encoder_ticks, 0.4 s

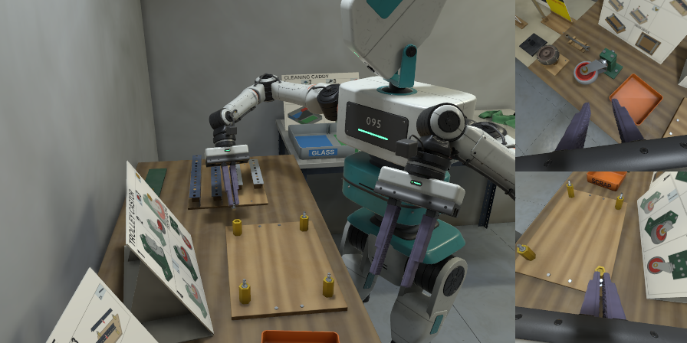R joints 59 88 -67 117 -66 56 -50, 410 -277 103, 23 57 -79, 93 -37 0, 6. L joints 77 63 -46 113 -110 107 53, 504 364 270, 48 13 -87, 26 -97 0, 43. Torso joints 376. Base. Camera 1032 738 728, -52 -75 -41, -82 58 -2
2722,3048,1286,3375,1294,2683,1481,6,2929,2766,1526,3334,795,3260,2651,43,376,0,0,2048

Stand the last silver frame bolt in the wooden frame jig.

2723,3041,1287,3373,1294,2689,1480,0,2929,2766,1526,3334,796,3259,2650,43,376,0,0,2048
